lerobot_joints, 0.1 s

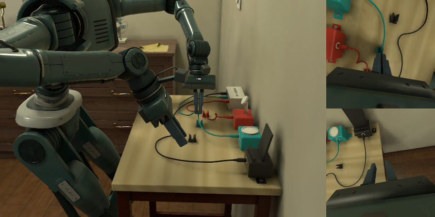R joints 95 99 -108 140 -124 58 47, 362 -351 135, 52 3 -85, 5 -100 0, 26. L joints 95 25 -119 101 -82 42 -22, 423 16 50, -1 -37 -93, -100 3 0, 2. Torso joints 372. Base. Camera 359 -1059 496, -5 92 -38, 100 4 -2
{"right_j1.pos": 94.9, "right_j2.pos": 99.4, "right_j3.pos": -108.3, "right_j4.pos": 140.1, "right_j5.pos": -123.6, "right_j6.pos": 58.4, "right_j7.pos": 46.8, "right_grip.pos": 24, "left_j1.pos": 95.0, "left_j2.pos": 25.1, "left_j3.pos": -119.4, "left_j4.pos": 101.2, "left_j5.pos": -81.6, "left_j6.pos": 41.8, "left_j7.pos": -22.3, "left_grip.pos": 2, "t1.pos": 371.6, "forward.pos": 0.0, "left.pos": 0.0, "turn_left.pos": 0.0}

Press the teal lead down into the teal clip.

{"right_j1.pos": 94.8, "right_j2.pos": 99.4, "right_j3.pos": -108.4, "right_j4.pos": 140.1, "right_j5.pos": -123.6, "right_j6.pos": 58.4, "right_j7.pos": 46.8, "right_grip.pos": 24, "left_j1.pos": 96.3, "left_j2.pos": 20.5, "left_j3.pos": -121.2, "left_j4.pos": 98.6, "left_j5.pos": -82.5, "left_j6.pos": 46.6, "left_j7.pos": -19.1, "left_grip.pos": 0, "t1.pos": 371.6, "forward.pos": -0.1, "left.pos": 0.0, "turn_left.pos": 0.0}
